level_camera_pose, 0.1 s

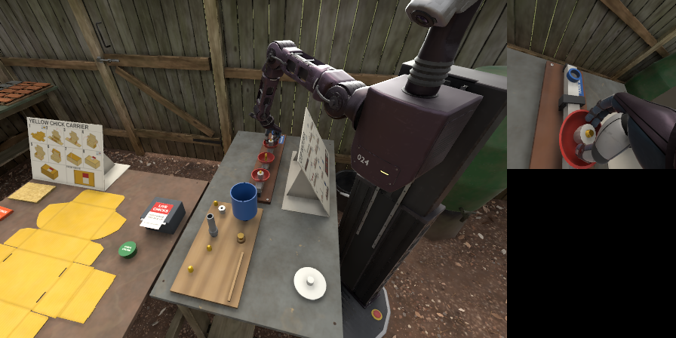R 72 657 990, -11 99 -9, 78 14 60, 35, tips 12 15 104, 20 63 105, 6 62 105, -8 34 55, -18 33 50. Base. Camera 758, -2 65 76, 100 3 0
R518664498489599491578514560035t500500500i500500500m500500500r500500500l500500500 B500500500

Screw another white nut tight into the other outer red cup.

R518664498494599487544514589035i499500500
